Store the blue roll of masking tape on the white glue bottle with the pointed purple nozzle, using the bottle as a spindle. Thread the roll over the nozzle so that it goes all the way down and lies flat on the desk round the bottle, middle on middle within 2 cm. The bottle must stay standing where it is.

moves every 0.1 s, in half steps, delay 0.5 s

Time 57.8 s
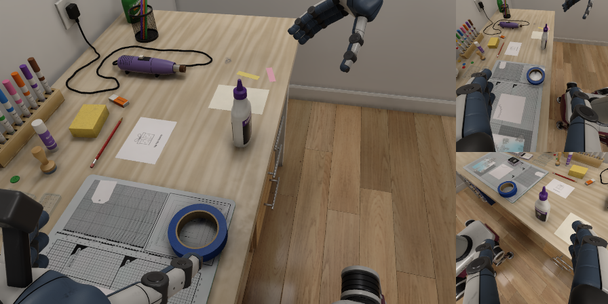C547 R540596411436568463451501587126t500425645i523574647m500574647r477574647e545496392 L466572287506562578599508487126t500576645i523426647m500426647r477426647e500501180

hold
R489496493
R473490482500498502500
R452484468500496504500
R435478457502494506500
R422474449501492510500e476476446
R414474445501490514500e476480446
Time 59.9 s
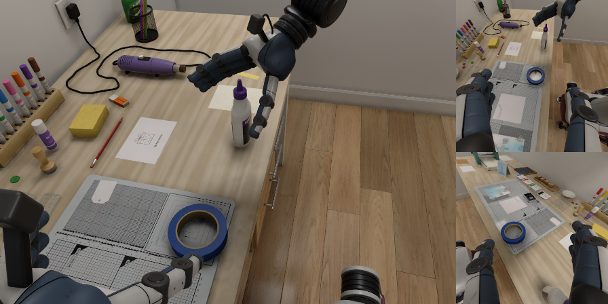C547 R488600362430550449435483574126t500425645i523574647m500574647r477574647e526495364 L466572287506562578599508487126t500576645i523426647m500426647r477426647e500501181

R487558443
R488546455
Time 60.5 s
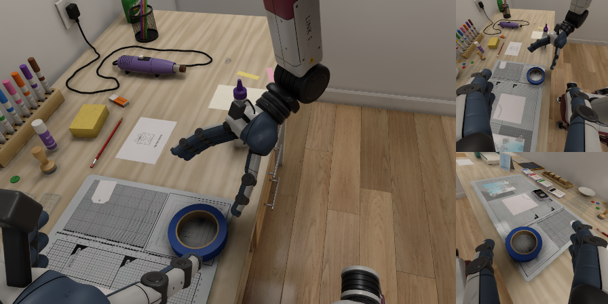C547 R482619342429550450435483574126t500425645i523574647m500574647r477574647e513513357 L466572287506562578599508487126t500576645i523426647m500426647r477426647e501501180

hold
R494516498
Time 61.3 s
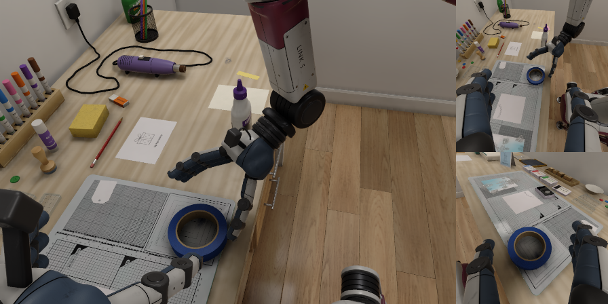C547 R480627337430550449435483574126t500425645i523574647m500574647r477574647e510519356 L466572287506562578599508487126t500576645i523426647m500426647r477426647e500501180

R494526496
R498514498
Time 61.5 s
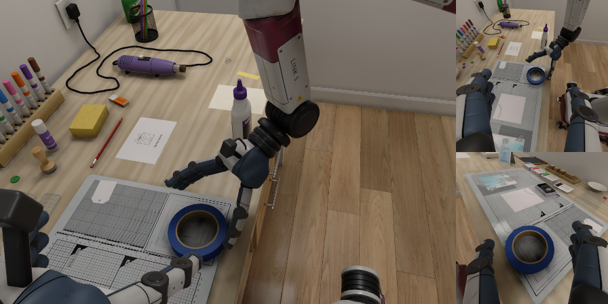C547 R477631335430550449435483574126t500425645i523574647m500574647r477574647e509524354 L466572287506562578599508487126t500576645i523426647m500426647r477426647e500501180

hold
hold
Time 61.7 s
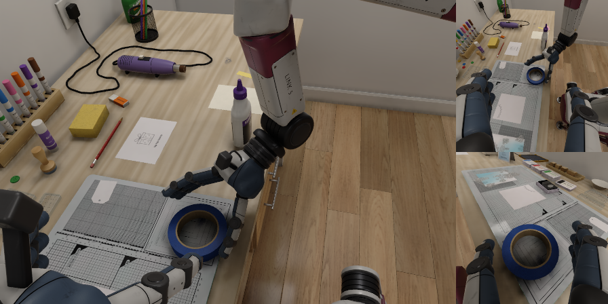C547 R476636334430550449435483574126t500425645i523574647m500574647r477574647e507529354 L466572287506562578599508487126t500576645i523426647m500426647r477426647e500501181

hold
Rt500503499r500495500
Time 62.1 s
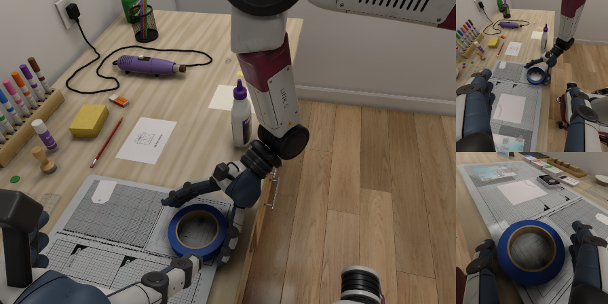C547 R475640333429550450435483574126t500425645i523574647m500574647r477573647e507532354 L466572287506562578599508487126t500576645i523426647m500426647r477426647e500501180

Rt500516504r500480503
Rt500513502r500486501
Rt500512501r500484500
Rt500513501r500479501
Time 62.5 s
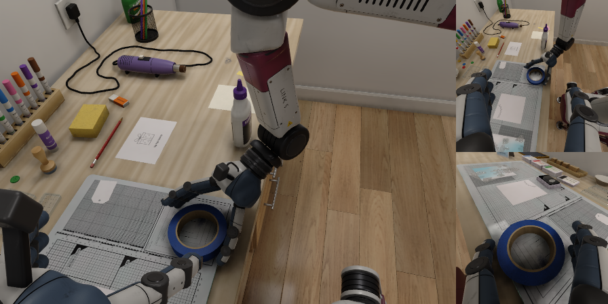C547 R475640333429550450435483574126t500429646i523574647m500574647r477567648e507532354 L466572287506562578599508487126t500576645i523426647m500426647r477426647e500501180

Rt500515501
Rt500519501r500479501
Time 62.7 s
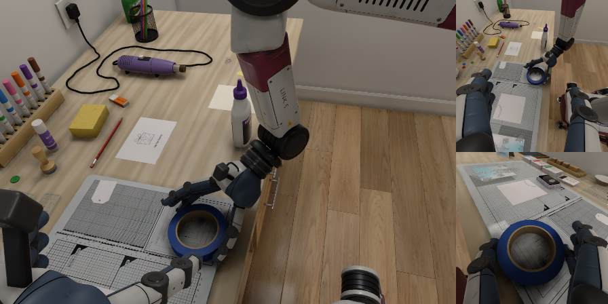C547 R475640333429550450435483574119t500437648i523574647m500574647r477557651e507532354 L466572287506562578599508487126t500576645i523426647m500426647r477426647e500501180

Rt500524502
Rt500528502
hold
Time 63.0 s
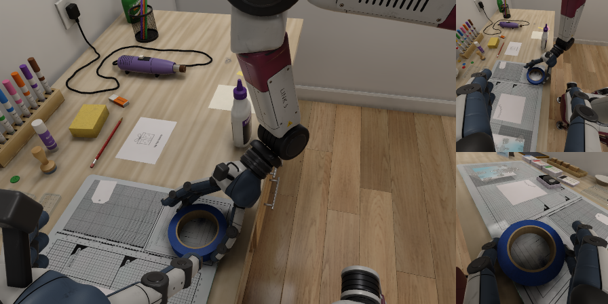C547 R475640333429550450435483574118t500438648i523574647m500574647r477557650e507532354 L466572287506562578599508487126t500576645i523426647m500426647r477426647e500501180

hold
R500482502
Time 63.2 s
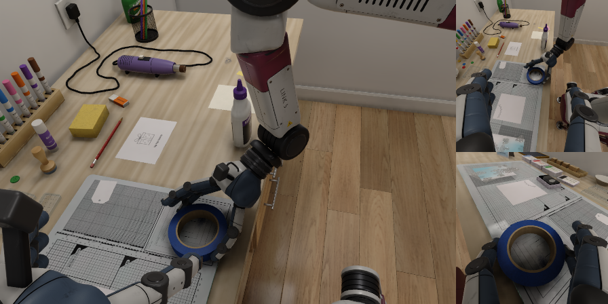C547 R475640333429550450435483574117t500439648i523574647m500574647r477557650e507532354 L466572287506562578599508487126t500576645i523426647m500426647r477426647e500501180

R502464506
R503444518
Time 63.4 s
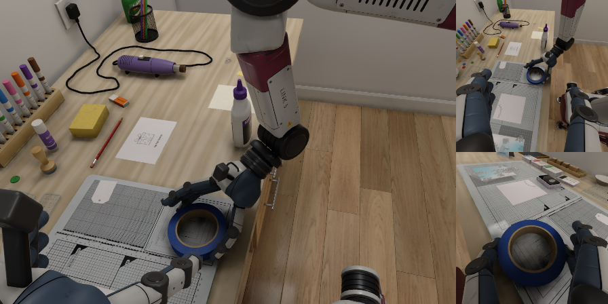C547 R475640333429550450435483574114t500442648i523574647m500574647r477560649e507532354 L466572287506562578599508487126t500576645i523426647m500426647r477426647e500501180

R504430530
R506418545
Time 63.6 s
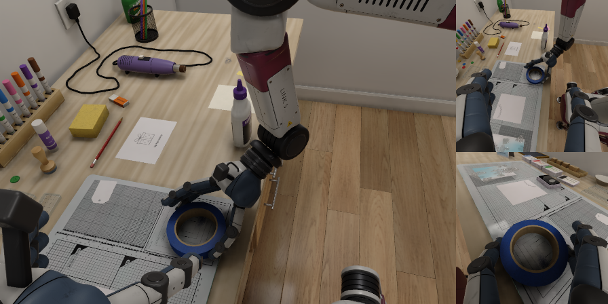C547 R475640333429550450435483574112t500444649i523574647m500574647r477562649e507532354 L466572287506562578599508487126t500576645i523426647m500426647r477426647e500501180

R509414557e535418517
R511416563500502500500e537424515
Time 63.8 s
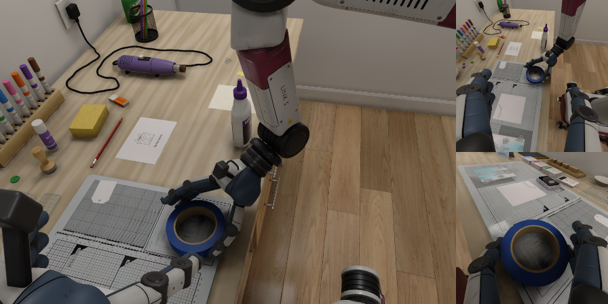C547 R475635334429550450435483574111t500445649i523574647m500574647r477563648e507529354 L466572287506562578599508487126t500576645i523426647m500426647r477426647e500501180

R513420567500504500500
R514424571500506500500
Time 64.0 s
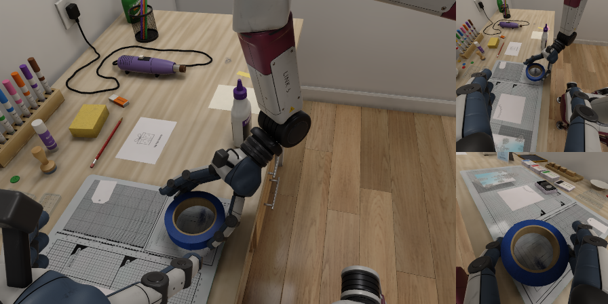C547 R475627338429550450435483574111t500445649i523574647m500574647r477563648e509522355 L466572287506562578599508486126t500576645i523426647m500426647r477426647e500501180

R518426574500508500500
R522430576500508500500
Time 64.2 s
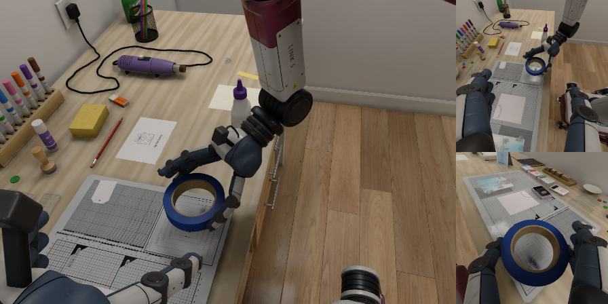C547 R476618344429550450435483574111t500445649i523574647m500574647r477563648e513513357 L466572287506562578599508486126t500576645i523426647m500426647r477426647e500501180

R526436578500510500500e546452522
R531446583500510500500e540464523
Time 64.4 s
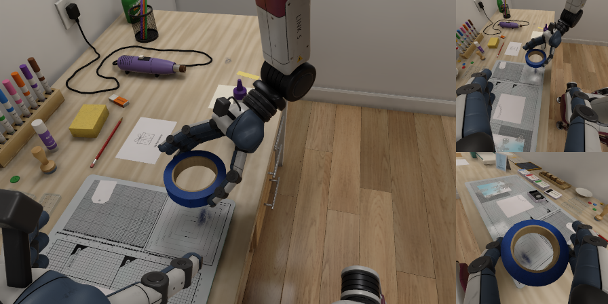C547 R477612349429550451436483575111t500445649i523574647m500574647r477563648e517506359 L466572287506562578599508486126t500576645i523426647m500426647r477426647e500501180

R535456587500510500500e538474531
R539470589500510502500e533488543
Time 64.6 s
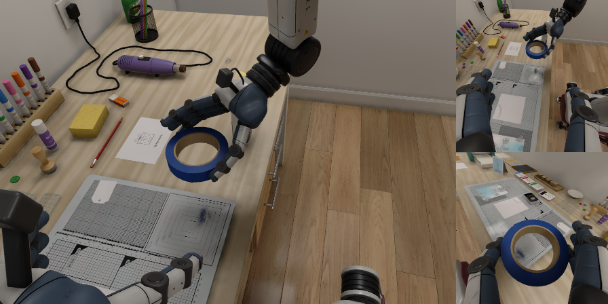C547 R479604357428550453438483577111t500445649i523574647m500574647r477563648e522499361 L466572287506562578599508486126t500576645i523426647m500426647r477426647e500501180

R541486590500508502500e526498548
R537498583500508500500e520510550
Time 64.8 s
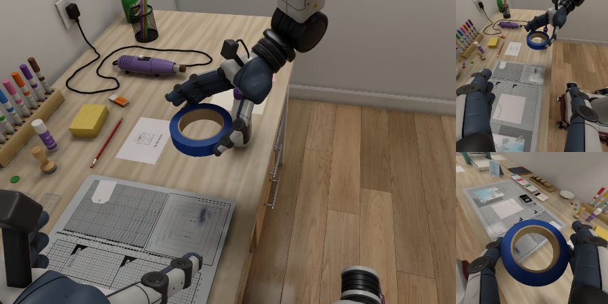C547 R483596368426550456442483579111t500445649i523574647m500574647r477563648e527493364 L466572287506562578599508486126t500576645i523426647m500426647r477426647e500501180

R532504573
R525508556500504500500
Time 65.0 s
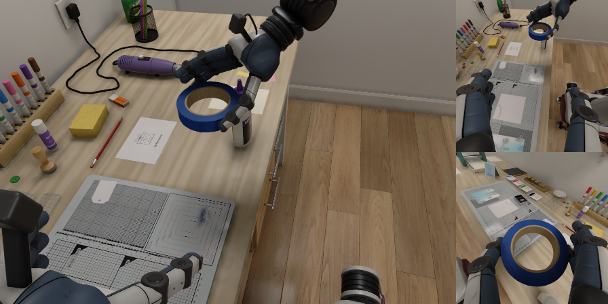C547 R486592375424550458444483581111t500445649i523574647m500574647r477563648e531490367 L466572287506562578599508486126t500576645i523426647m500426647r477426647e500501180

R518508544
R510504523
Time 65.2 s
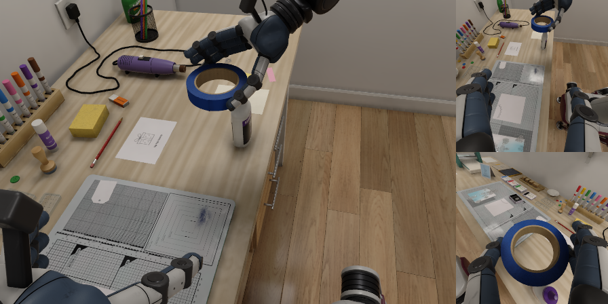C547 R491591386423550461447483583111t500445649i523574647m500574647r477563648e534490372 L466572287506562578599508487126t500576645i523426647m500426647r477426647e500501180

R503500508
hold
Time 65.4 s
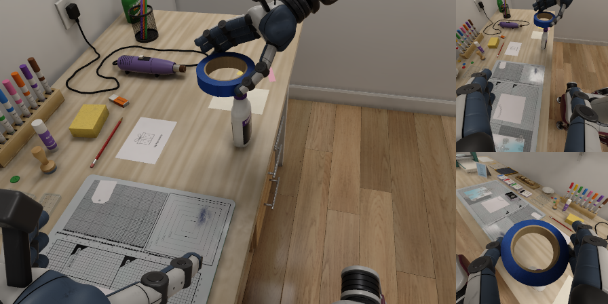C547 R493591392422550462448483584111t500445649i523574647m500574647r477563648e536492377 L466572287506562578599508487126t500576645i523426647m500426647r477426647e500501180

hold
hold
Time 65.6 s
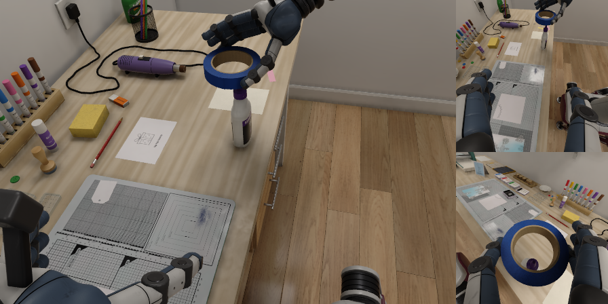C547 R496592397422550462449483584111t500445649i523574647m500574647r477563648e537493381 L466572287506562578599508487126t500576645i523426647m500426647r477426647e500501180

R504520498
R508542497e486530519
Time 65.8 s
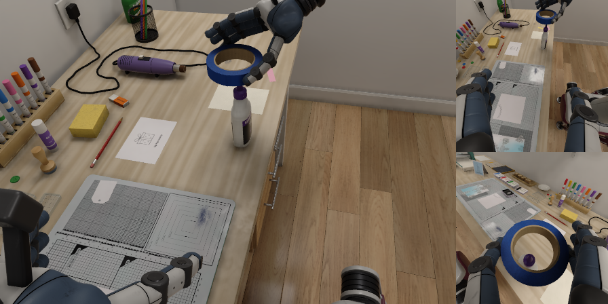C547 R496592398422550462449483584111t500445649i523574647m500574647r477563648e538493381 L466572287506562578599508487126t500576645i523426647m500426647r477426647e500501180

R510562499e481548531
R506570498e481556535
R504572498
